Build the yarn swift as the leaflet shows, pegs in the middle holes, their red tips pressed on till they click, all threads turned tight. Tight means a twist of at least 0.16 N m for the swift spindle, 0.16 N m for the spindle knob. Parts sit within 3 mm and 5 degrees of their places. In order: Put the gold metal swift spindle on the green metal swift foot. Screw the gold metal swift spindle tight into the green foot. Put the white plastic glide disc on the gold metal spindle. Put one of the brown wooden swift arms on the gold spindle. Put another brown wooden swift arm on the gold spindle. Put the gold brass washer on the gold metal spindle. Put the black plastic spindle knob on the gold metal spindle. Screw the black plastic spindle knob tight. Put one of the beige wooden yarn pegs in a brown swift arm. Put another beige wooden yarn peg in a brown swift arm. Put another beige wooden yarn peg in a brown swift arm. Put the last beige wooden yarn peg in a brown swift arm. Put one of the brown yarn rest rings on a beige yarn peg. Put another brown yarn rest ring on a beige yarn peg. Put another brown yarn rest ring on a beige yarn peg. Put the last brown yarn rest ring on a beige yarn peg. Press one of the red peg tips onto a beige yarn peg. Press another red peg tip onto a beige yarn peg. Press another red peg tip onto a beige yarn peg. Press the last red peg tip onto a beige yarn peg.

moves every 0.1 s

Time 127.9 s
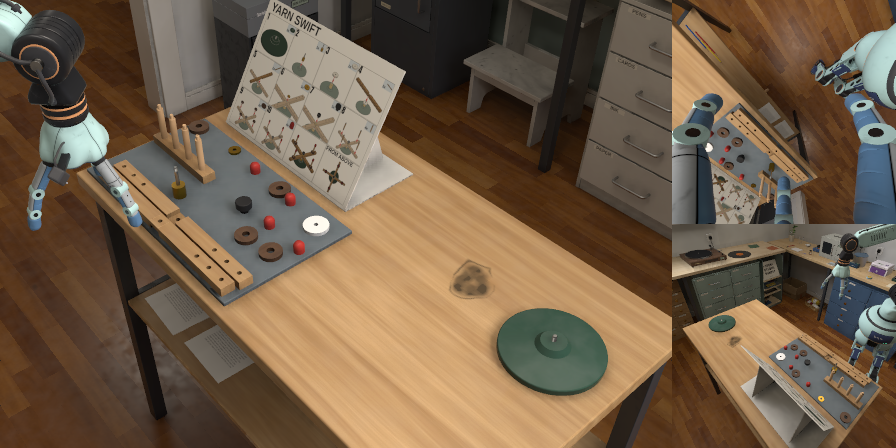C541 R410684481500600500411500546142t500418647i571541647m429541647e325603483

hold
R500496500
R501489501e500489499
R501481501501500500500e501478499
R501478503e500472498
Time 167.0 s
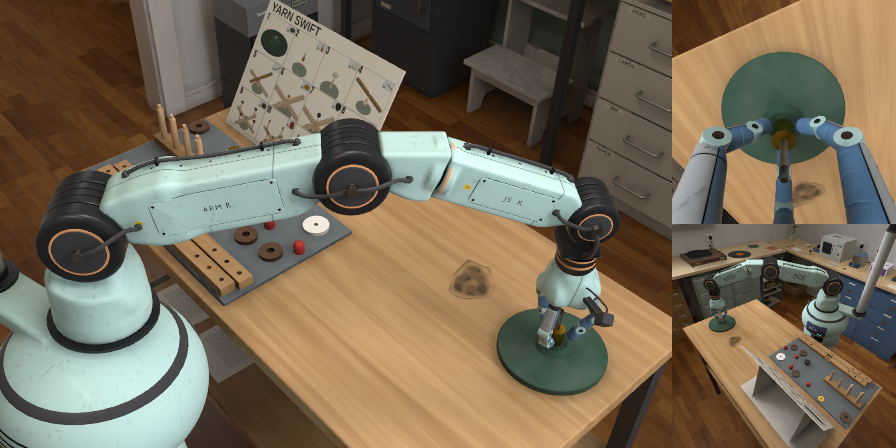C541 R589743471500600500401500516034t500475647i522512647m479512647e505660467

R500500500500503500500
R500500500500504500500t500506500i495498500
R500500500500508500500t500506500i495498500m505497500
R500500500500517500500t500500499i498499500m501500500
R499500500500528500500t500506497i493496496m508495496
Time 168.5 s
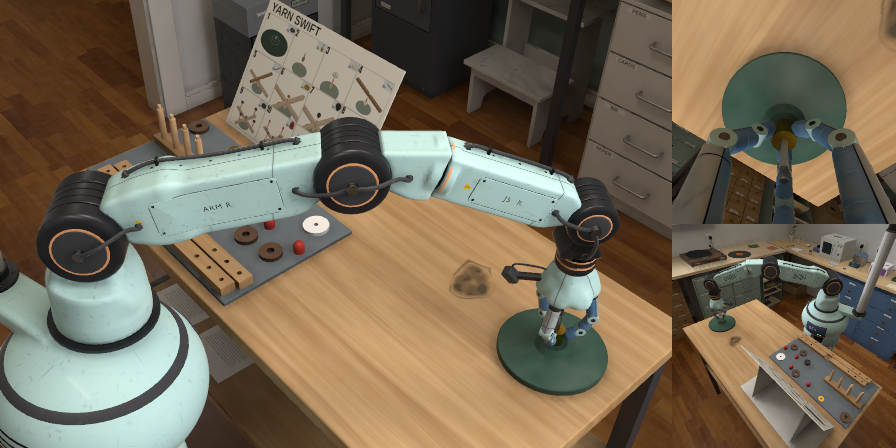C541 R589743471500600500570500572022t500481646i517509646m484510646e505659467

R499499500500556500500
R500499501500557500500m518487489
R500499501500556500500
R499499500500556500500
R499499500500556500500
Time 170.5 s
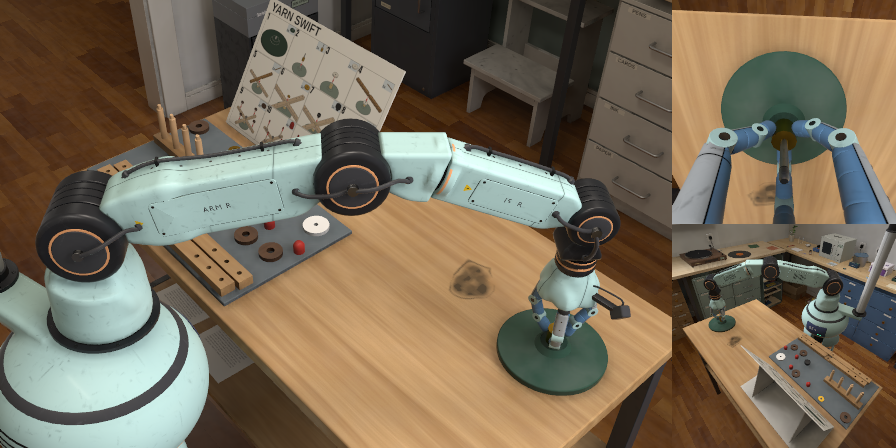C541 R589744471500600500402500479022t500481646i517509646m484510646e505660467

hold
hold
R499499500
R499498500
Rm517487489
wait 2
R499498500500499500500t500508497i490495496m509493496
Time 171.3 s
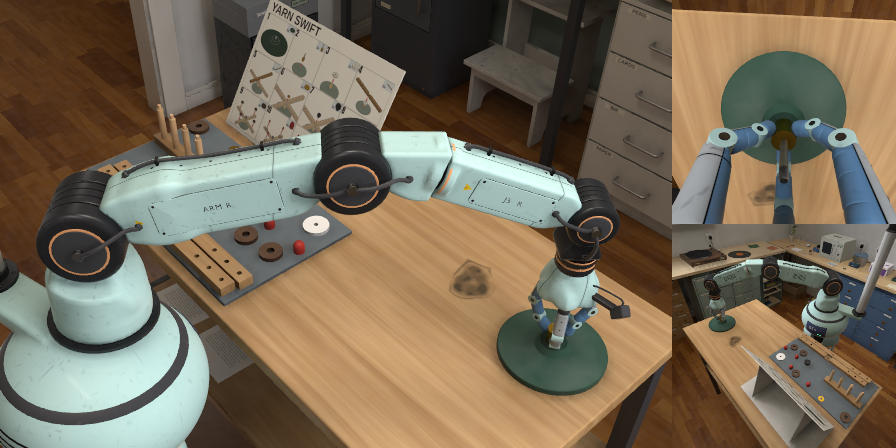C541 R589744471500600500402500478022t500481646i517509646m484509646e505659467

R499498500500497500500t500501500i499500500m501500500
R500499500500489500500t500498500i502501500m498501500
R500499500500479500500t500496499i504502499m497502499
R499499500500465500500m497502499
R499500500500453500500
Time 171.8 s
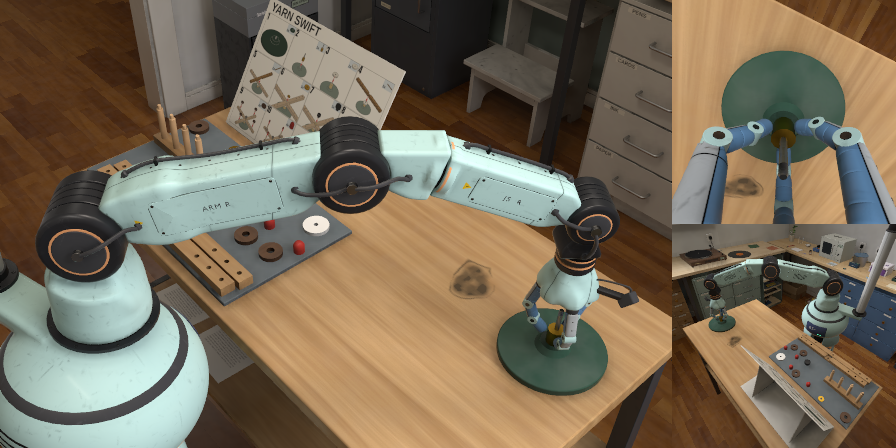C541 R589743471500600500420500440030t500476646i520511646m480511646e505659467

R500501500500448500500t500499500i502501500
R501501500500447500500i501501501
R500500500500447500500
R500500501501447500500m499501501
R500500501501447500500t500499500
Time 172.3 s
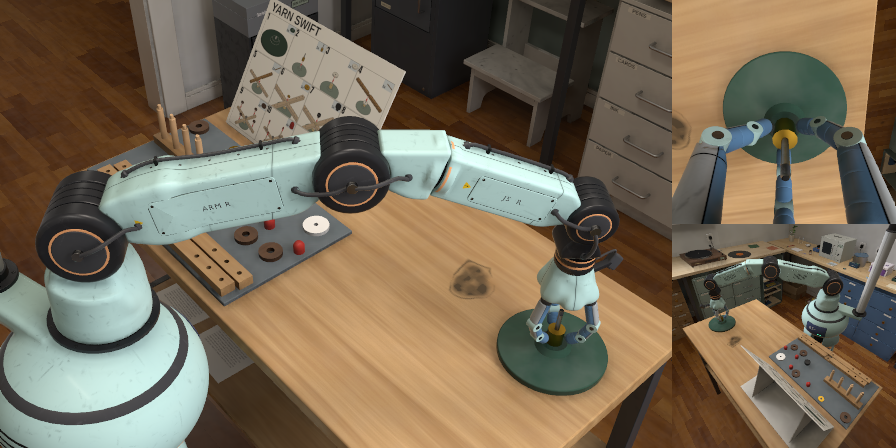C541 R589743471500600500508500400033t500476646i522512647m479512647e505659468

R500500500500446500500m499501500
R500500499500446500500
R500500500500446500500
R500500500500447500500
R500500500500448500500
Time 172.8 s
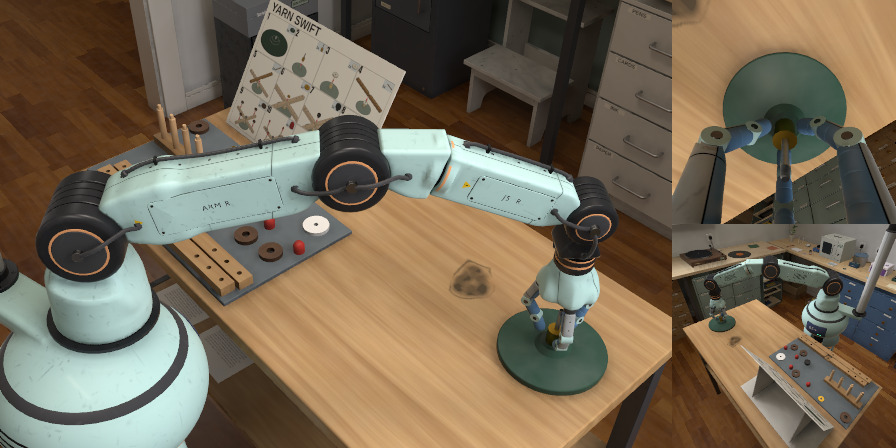C541 R589743471500600500589499455034t500475646i522512647m478513646e505659468

R500500500500447501500
R500500500500447501500
R500500500501447500500
R500500500501447500500
R500500500500446500500
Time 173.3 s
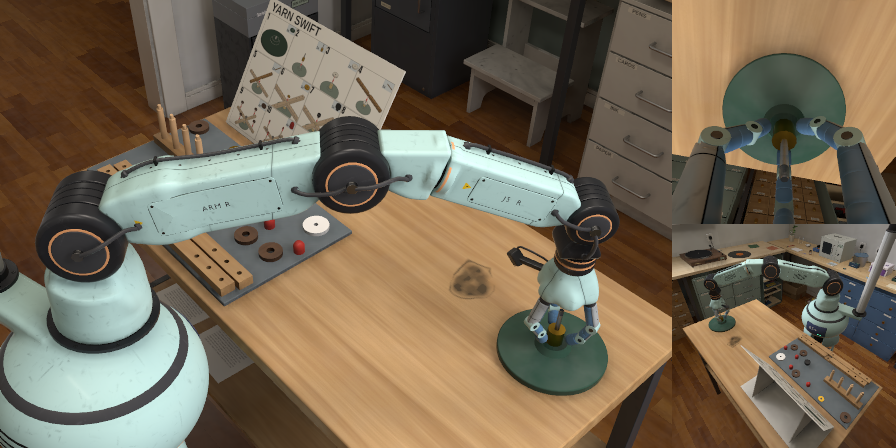C541 R589743471500600500586500551034t500475646i522512647m478513646e505659467

R500500500500450500500
R500500500500469500500
R500500500500489500500
hold
hold
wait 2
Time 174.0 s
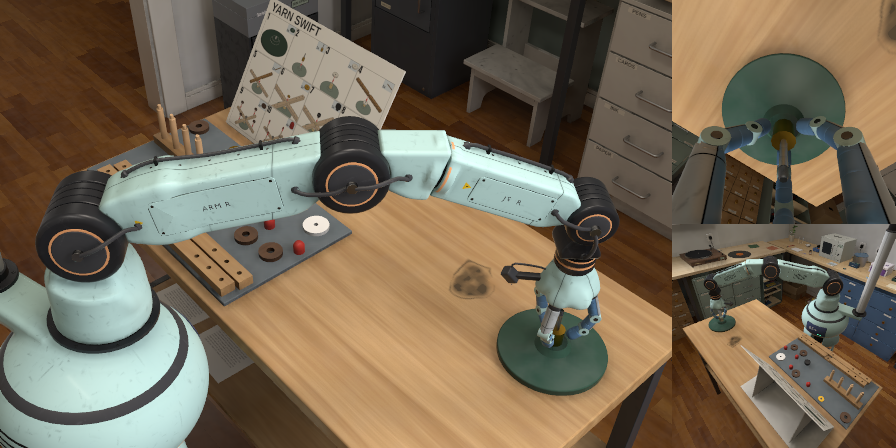C541 R589743471500600500561500580034t500475646i522512647m478513646e505659467

hold
R500501500
hold
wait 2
R500500500500501500500t500510500i496498500m509495500
R500500500500502500500
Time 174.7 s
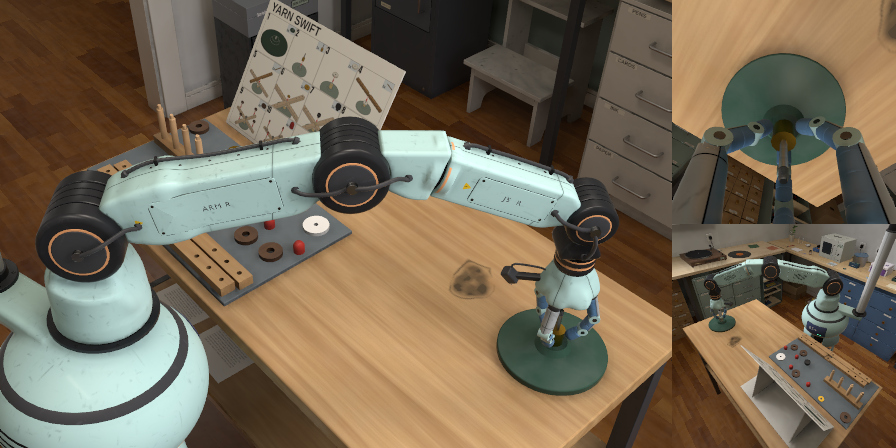C541 R589744471500600500561500579027t500479646i520511647m481511647e505659467

R500500500500504500500t500504500i496498500m504498500
R500500500500508500500t500499500i495497500m499500499
R500501501500518500500
R500500500500529500500t500505498i497498498m506496497
R500500500500539500500t500510496i492496495m513492495
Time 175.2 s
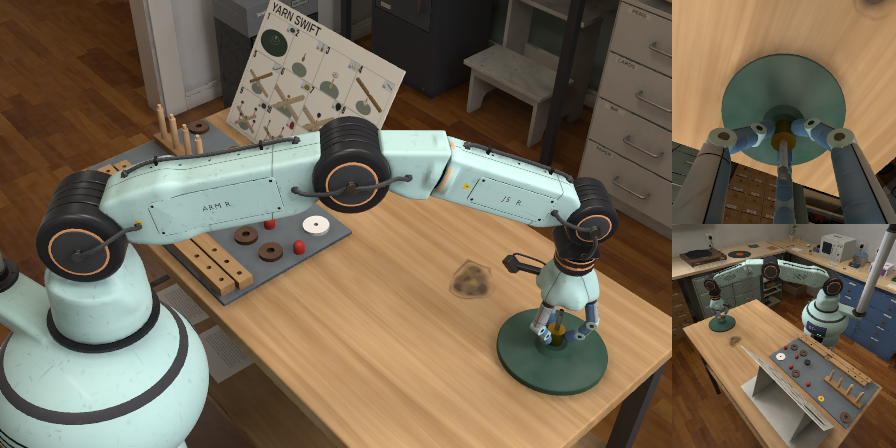C541 R589744471500600500585500553024t500480647i517508647m482512647e505659468

R500500499500547500500t500514494i487495492m517489492
R500500500500549500500t500514494i484493492m517488491
R500499500499550500500t500515493i482493490m518486489
R500499500500550500500i481492490m519485489
R500499500500551500500
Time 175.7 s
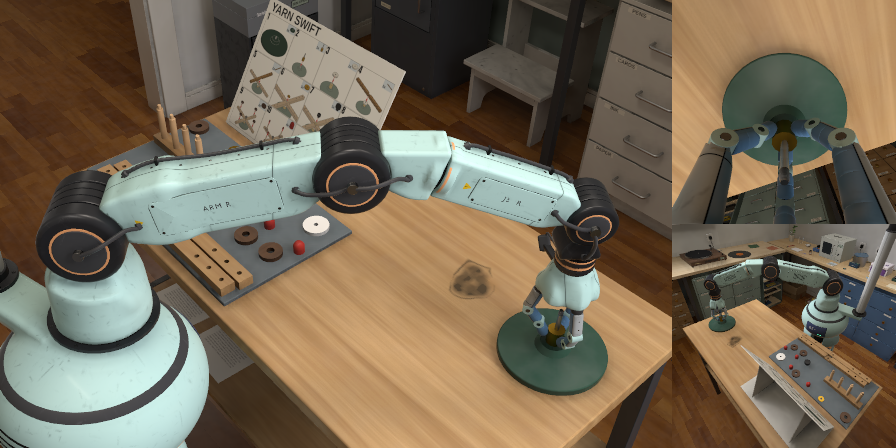C541 R589744471500600500596500472022t500482646i517508646m484512646e505659468

R500499499500551500500i481493490
R500499500500551500500
R499499500500551500500
R499499499500550500500
R499499499499551500500
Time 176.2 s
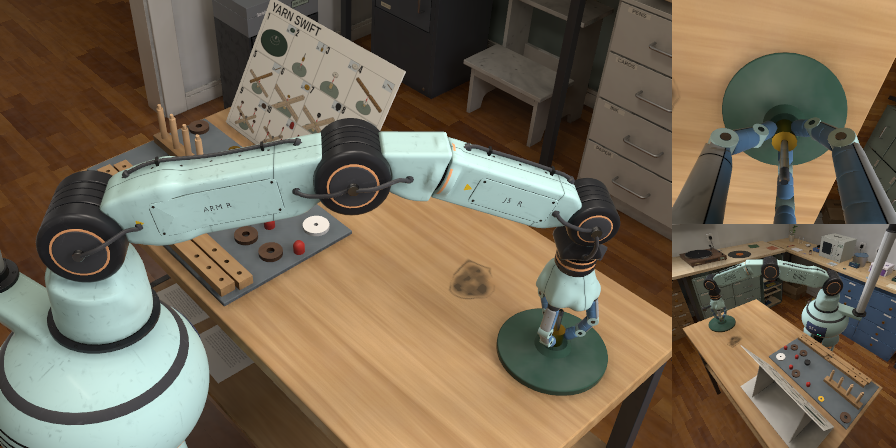C541 R589744471500600500522500403022t500482646i517508646m484511647e505660467

R499499500499551500500i480494490m518484489
R499499500500551500500
R499499500500548500500i478496490m515482489
R499499499500530500500i477498490
Rt500515493i475501490m511479490
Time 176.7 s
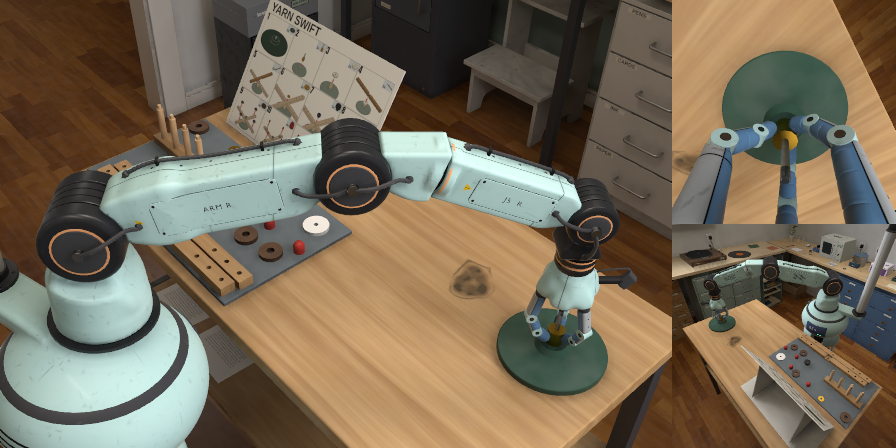C541 R589744471500600500452500412022t500482646i520504646m488514646e505660467

R500499499500502500500m511478490
Ri474503489m511477489
hold
R499500500499502500500t501515493i474504489m511476489
R499500500499509500500
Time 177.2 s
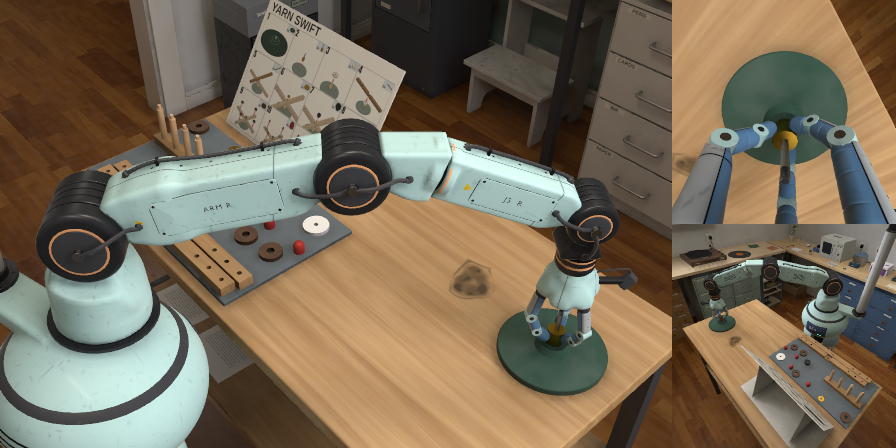C541 R589744471500600500450500413021t500482646i519504646m487514646e505660468

R499499499500516500500i474505489m510475488
R499499499500524500500
R499500499500528500500
R499500500500520500500
hold
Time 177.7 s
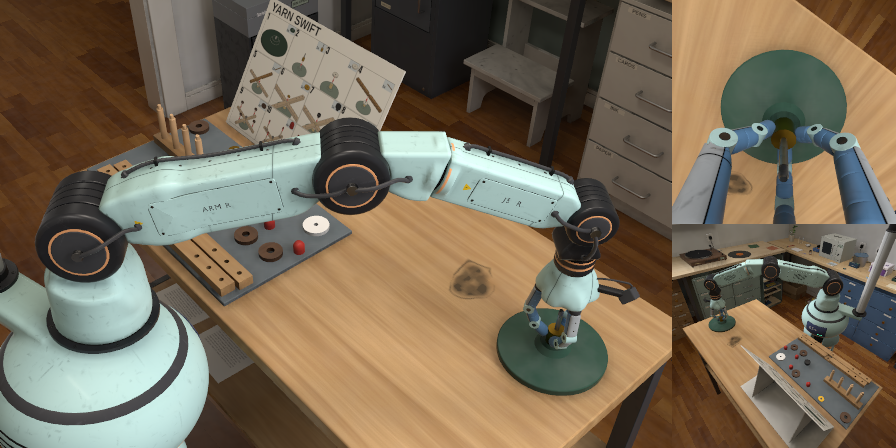C541 R589744471500600500422500438021t500480647i508518644m484506646e505659467

Rt501517492i485491492m510480491
R501500499t501518491i496484496m513490492
R500500499500502500500t501517491i499480497m514503496
R500500498500508500500i500478496m514507497
R501500498499516500500t500516492i500475495m514508497
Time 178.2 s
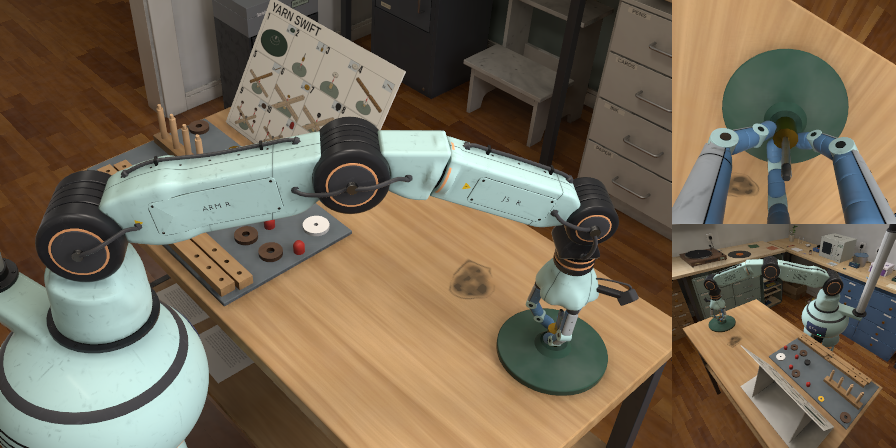C541 R589744471500600500418500442020t500482646i505519643m485496643e505659468

R501500498499524500500i499474494m515508497
R501500498500527500500i498472492m515508496
R501501497500518500500
Rt500517491i493473490m513507496
hold
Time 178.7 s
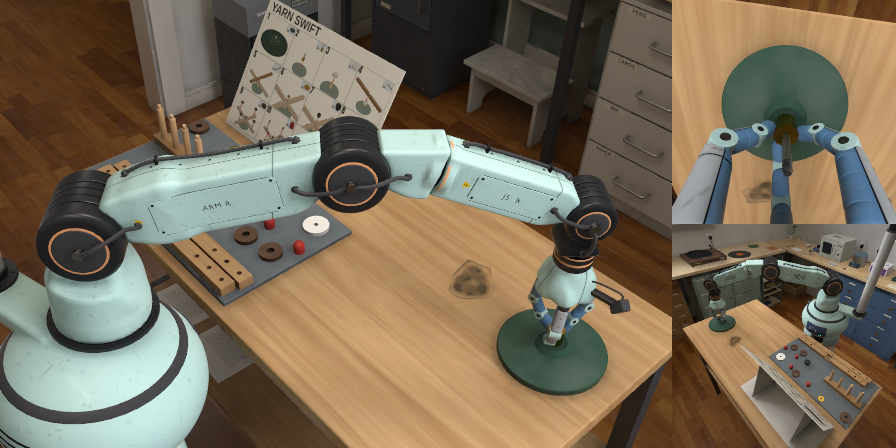C541 R589743472499600500404499472019t500481647i513516645m487502644e505660468

R502501495m512507496
Rt500513494i490481493m507501498
Rt500505498i497494498m503501499
R502501495500497499500t500499500i501500500m499499500
R502501495500489499500t500497500i503501500m498501500
R501502497500479500500t500496500i506501501m498502500
R501502498500463500500t500495499i508500501m495507500
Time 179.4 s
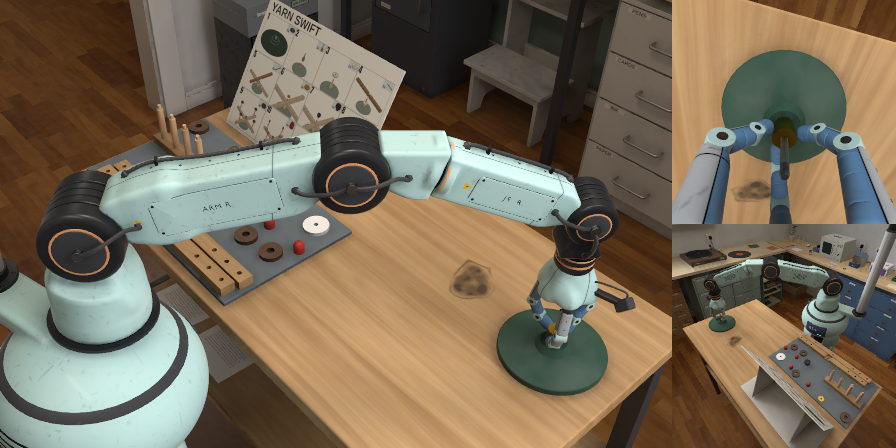C541 R589743471500600500410500457027t500477647i515517645m481502645e505660467

R500501499500450500500t500497499i506497501m494508500
R500500499500444500500t500499500i503496501m495509501
R500500500501443500500i501496500m499506501
R500500500501444500500i501498500m501503501
R500500500500444500500
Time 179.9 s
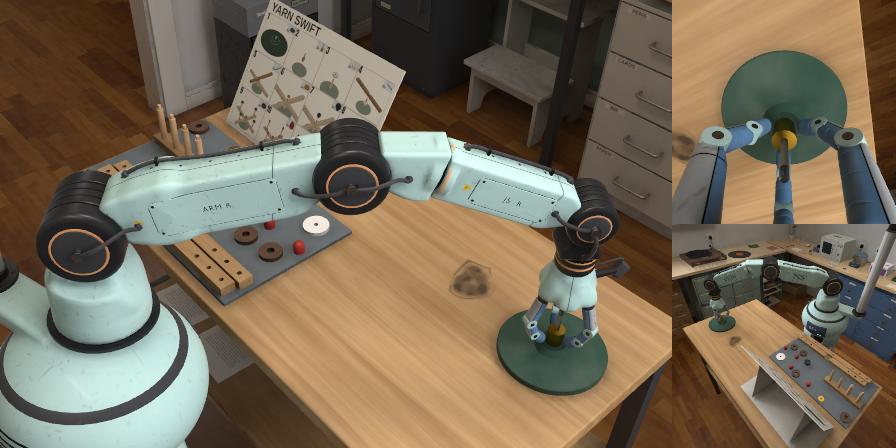C541 R589744471500600500489500401035t500475647i521513646m477513646e505660467

R500500500500443500500
R500500501501447500500
R500500500501468500500
R500500500500489500500
hold
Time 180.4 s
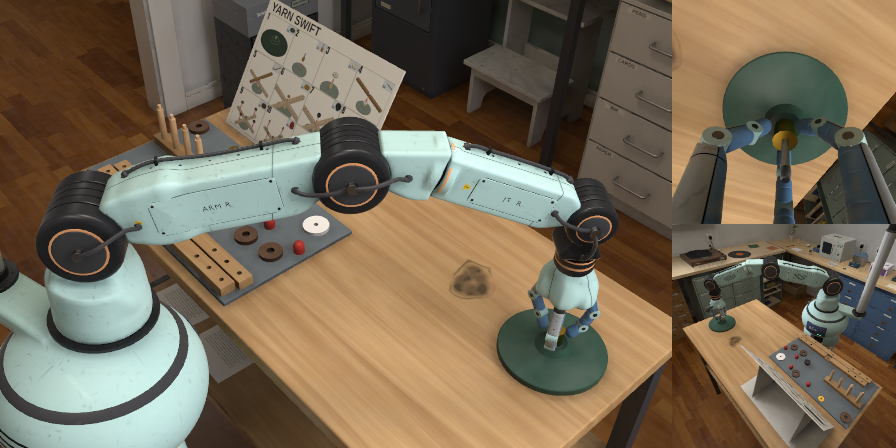C541 R589744471500600500558500419035t500475647i522513646m478513647e505659467

R500500500
Rt500506500i496497500m505497500
R500500500500501500500i492495500m509495500
R500500500500503500500t500506500i495497501m504498500
R500500500500505500500t500505500i501500500m505497500
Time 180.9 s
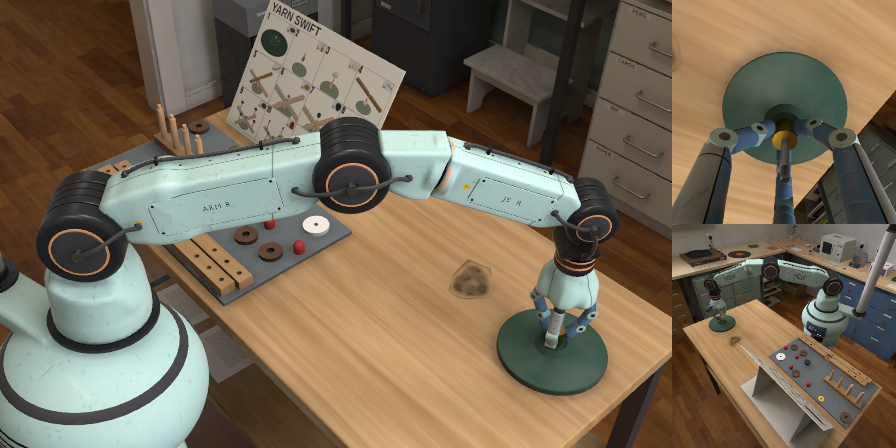C541 R589744471500600500556500417025t500480647i519511648m482510647e505659467

R500501500500508500500t500506497i493496496m507496496
R500501500500517500500t500511494i485492492m514492492
R500500500500528500500m514491492
R501500500500540500500i485494493m512491493
R501500500500550500500t500511495i481496492m512488492
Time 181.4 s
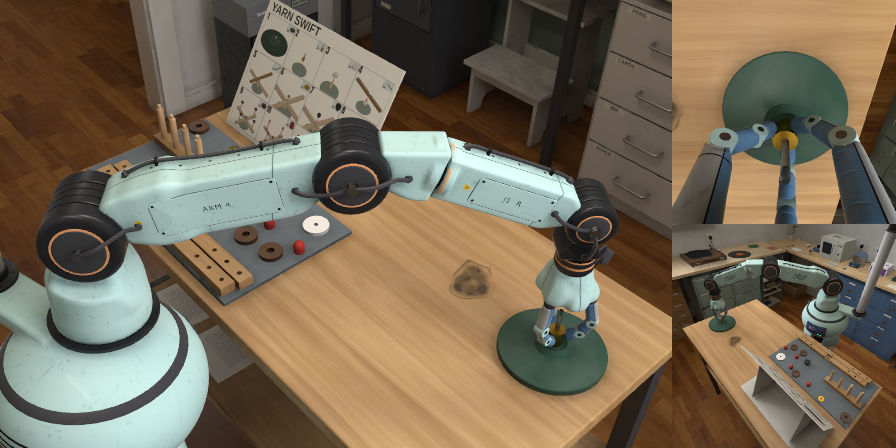C541 R589744471500600500507500400022t500482646i520505646m487514646e505659467

R500500500499554500500t500512494i479498491m512484491
R500499499499551500500t500514493i477500490m512479489
R499499499500531500500i478505491m510476489
R498499500500511500500i478509493m507473490
Ri479512493m506471490
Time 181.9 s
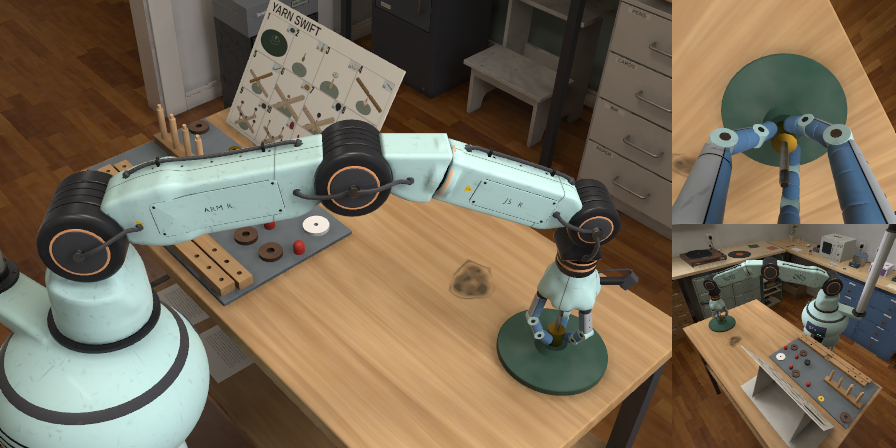C541 R590744471500600500451500413021t500482646i517499644m491518645e505660467

hold
Rt501511495i484506495m507479493
Rt500504498i495501498m503494498
Rt500499500i501499500m499501500
Rt500497500i502500500m497501500
R498499500t500496500i503502500m494502500
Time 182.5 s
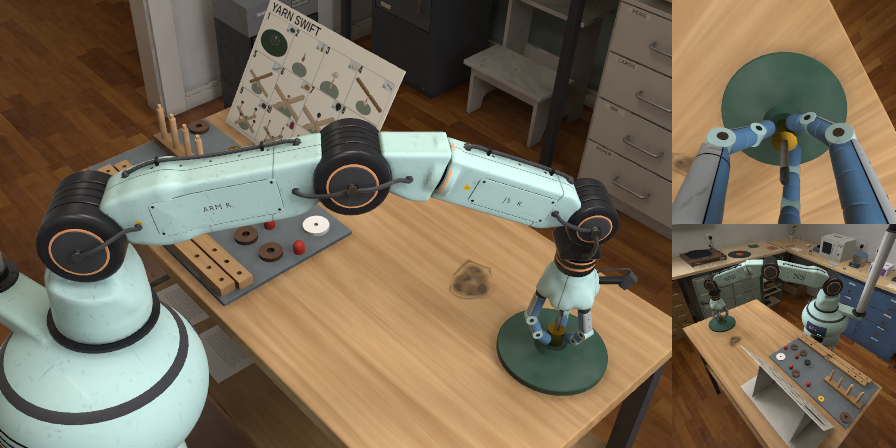C541 R589744471500600500451500413026t500479646i521499645m489520645e505660467

Rt500491500i508509501m487500501
Ri507513501m488497501
Ri504513501m491496501
R500500500500497500500i500507501m496497501
R500501500500482500500i498503501m498498501
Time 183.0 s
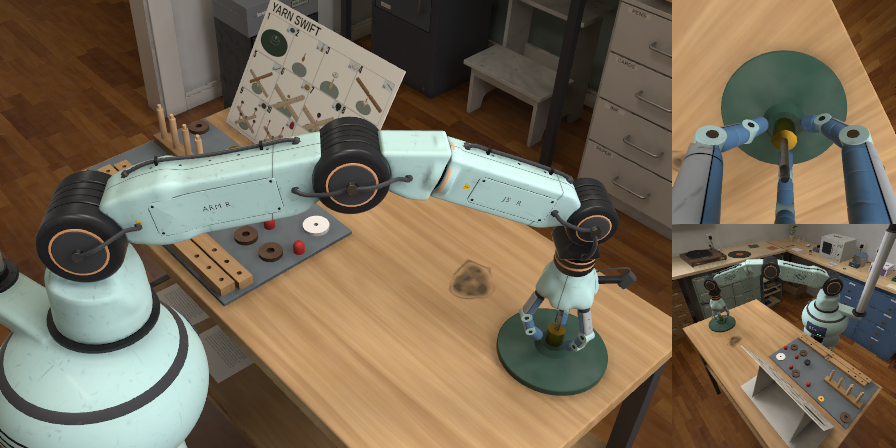C541 R589744471500600500452500412042t500471646i527514646m476516646e505659468

R500501500500465500500
R500502500500458500500m499499500
R500502500500457500500
R500503500500456500500
R500502500501459500500
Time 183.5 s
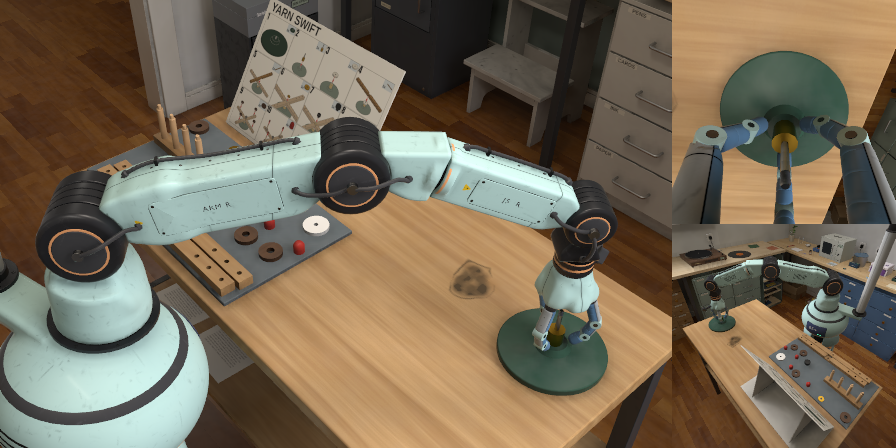C541 R589745471500600500533500405042t500471646i525514647m475515647e505659468

R500501500500475501500
hold
R500500500500499500500
hold
hold
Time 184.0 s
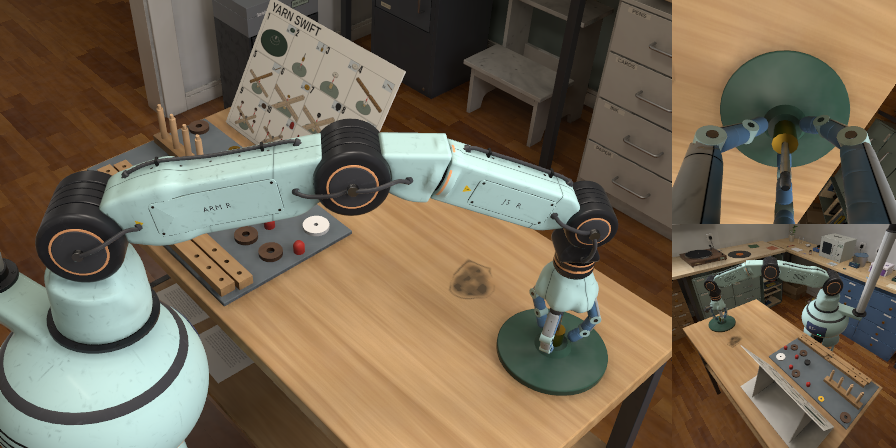C541 R589745471500600500546500411042t500471646i525514647m475515647e505660468

Rt500505501i494497500m505497500
Rt500511501i489494500m510494500
Rt500512500i489494500m510494500
Rt500504498i495497498m505497498
Rt500510494i485491491m514492492
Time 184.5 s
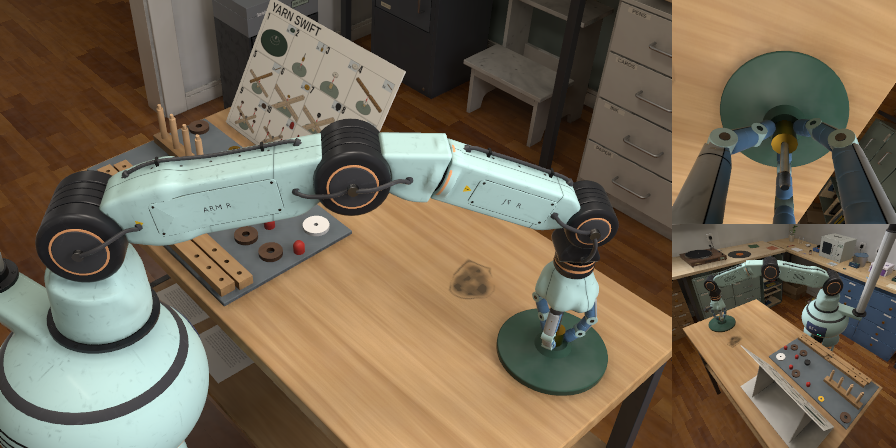C541 R589745471500600500546500411024t500480647i518511648m483510647e505660468

Rt500517490i476486483m522487485
Rt500520489i473484481m525486483
Rt500522487i470483478m527484480
Rt500524486i468482476m530483477
Rt500525485i467481474m531482476
hold
Rt500522487i470482477m528484479
R499496501t500517492i476485485m522488486
R499495501
R497494501t500518490i474484482m524487484
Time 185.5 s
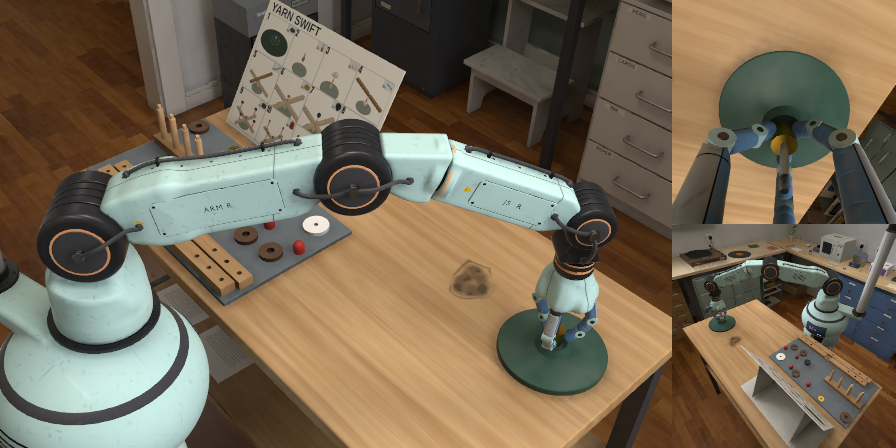C541 R589745471500600500546500411021t500482645i517510646m484509645e505660468

R494494501t500521488i471482479m527485480
R489494501t500524486i468480475m530482477
R483494501t500525484i466480472m531481474
R476494501
R470494501
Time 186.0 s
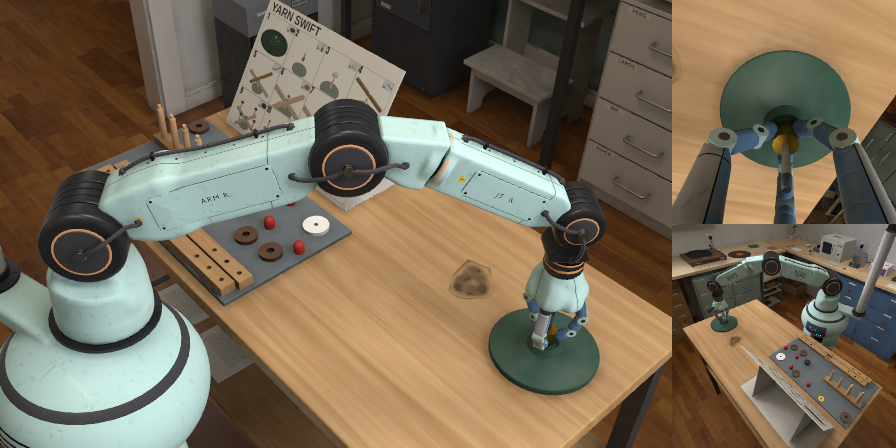C541 R584745471500600500546500411020t500483645i518510646m486510645e503651468

R467493502
R465494502
R465493502
R464493502
R464493502
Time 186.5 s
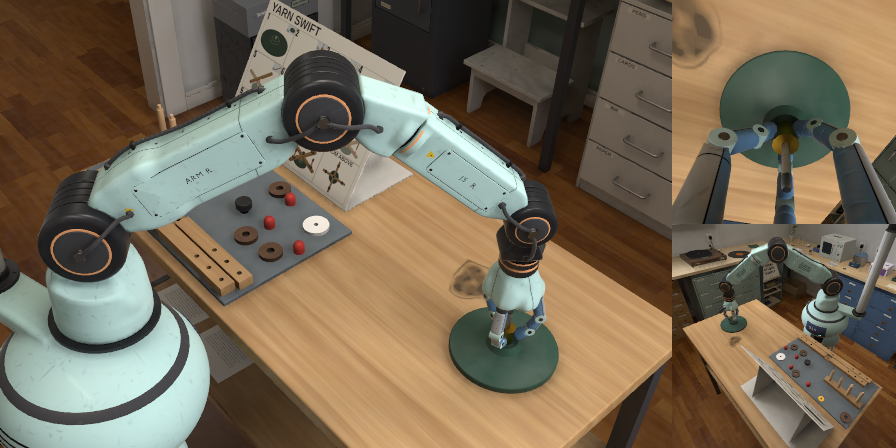C541 R567745472501600500546499411020t500483645i518510646m486510645e495634470

R464493502
R464493502
R464493501
R464493501
R465493502
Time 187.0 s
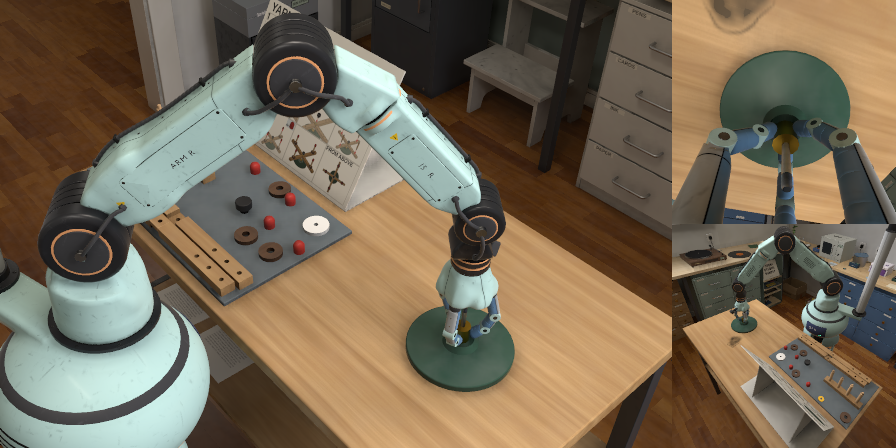C541 R549745472501600500546499411021t500483645i518510646m486510645e486622471

R466493502
R467493501
R472493501
R478493501
R484494501
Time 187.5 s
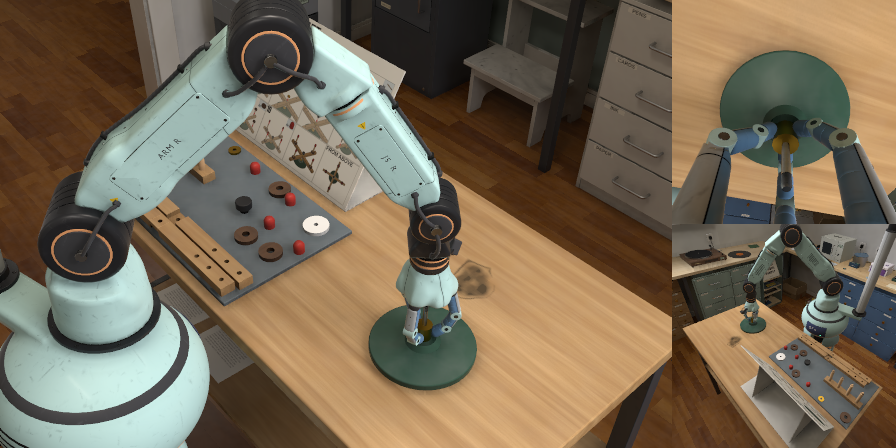C541 R535745473501600500546500411021t500483645i518510646m486510645e480615472

R489495501
hold
R496495500
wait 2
R499496500t500513493i480489489m517489489
R501497500t500499500i499500500m501500500
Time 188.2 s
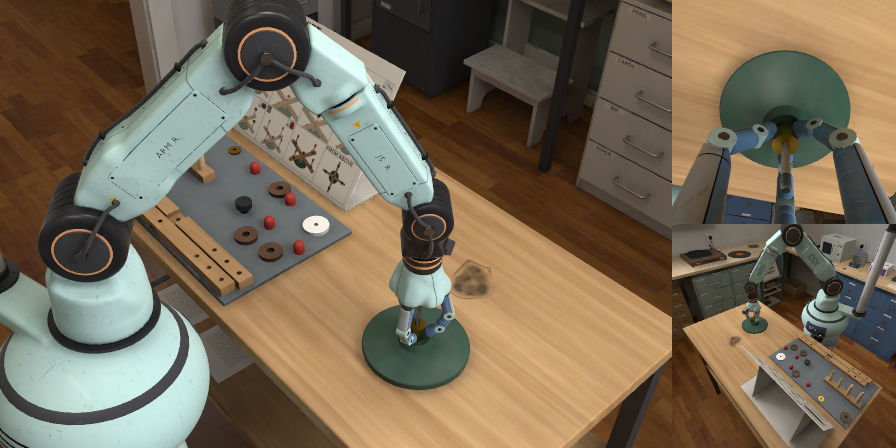C541 R533746473500600500546500411021t500482645i518510646m485510645e479615472

Rt500498500i502501500m498501500
Rt500497500i504502500m497502500
Rt500492500i507504499m492504499
Rt500490501i507504500m491504500
Rt500493501i504503500m493503501
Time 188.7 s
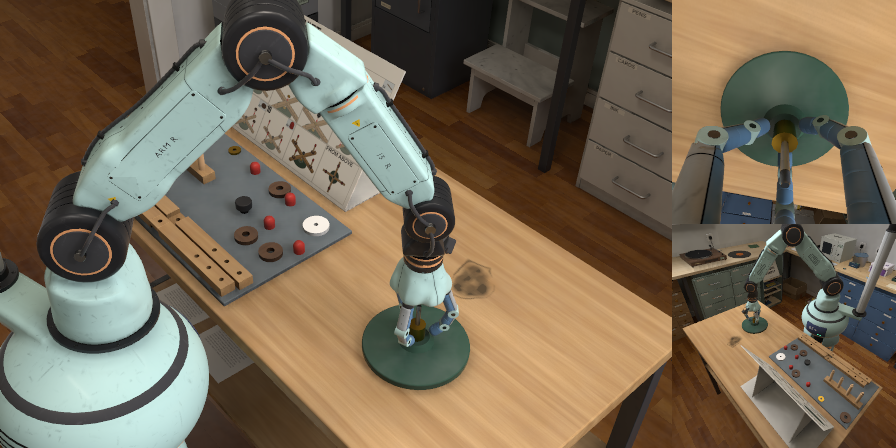C541 R533745473500600500546500411040t500472646i525514646m476515646e479614472

Rm497501501
Rm499500501
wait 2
R500494500t500491500i508504500m492504500
R500485501
R499475503500499500500
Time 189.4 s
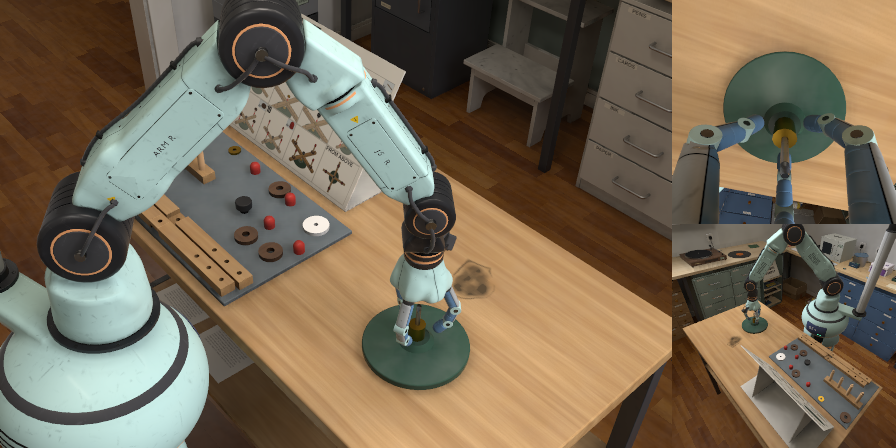C541 R533742473500600500546500411055t500464646i531518646m469518647e477613472

R496469507500497500500
R489472519500492500500
R481478533500486500500
R474487545500478501500
R469494553500472501500
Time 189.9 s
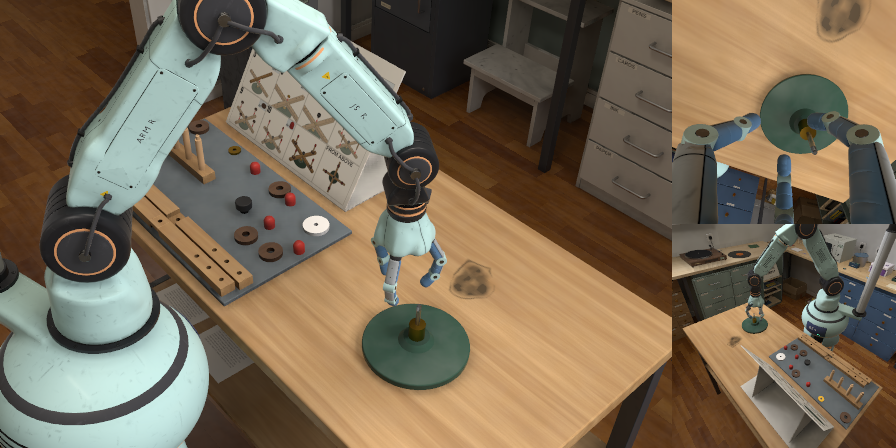C541 R525729487500600500564499423061t500462646i533519646m467519647e465604478

R468499554500469501500
R468501555501466501500
R469503555501466501500
R468503555501467500500
R468503555501466500500
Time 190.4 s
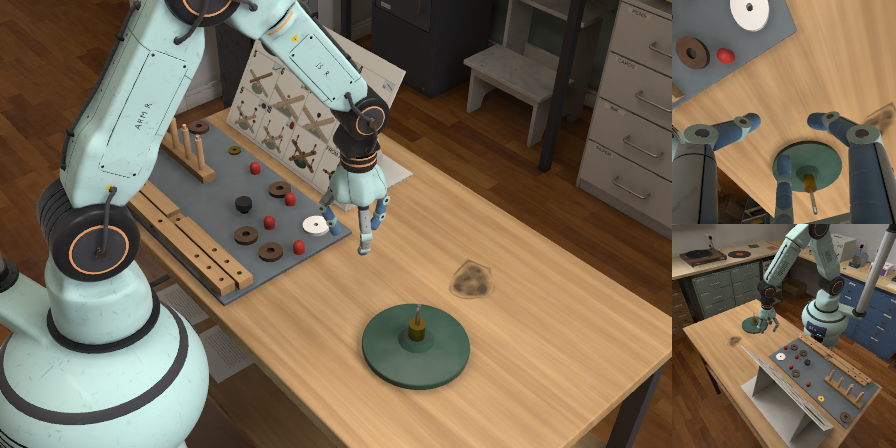C541 R507729517501600499597499475061t500461646i533519646m467519647e456602490

R469504554501466501500
R470508553501466501500
R472513549501467501500
R478518538501471501500
R485521527501475501500
